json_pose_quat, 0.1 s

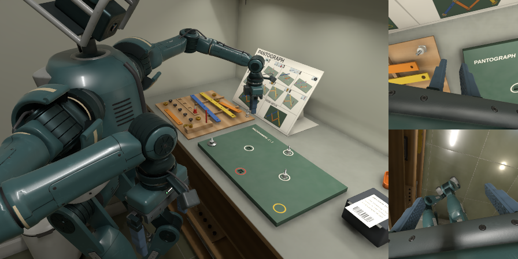R 311 -312 231, -1 0 -100, -38 -92 0, 110. L 453 503 85, 0 0 -100, 27 -96 0, 25. Base. Camera 466 -663 676, -20 83 -52, 97 22 -3
{"right": {"position": [0.311, -0.312, 0.231], "rotation": [0.000, 0.981, -0.196, -0.003], "gripper": 0.110}, "left": {"position": [0.453, 0.503, 0.085], "rotation": [0.001, 0.990, 0.138, 0.002], "gripper": 0.025}, "base": [0.000, 0.000, 0.000]}

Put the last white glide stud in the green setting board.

{"left": {"position": [0.438, 0.548, 0.080], "rotation": [0.000, 0.977, 0.214, 0.001]}}
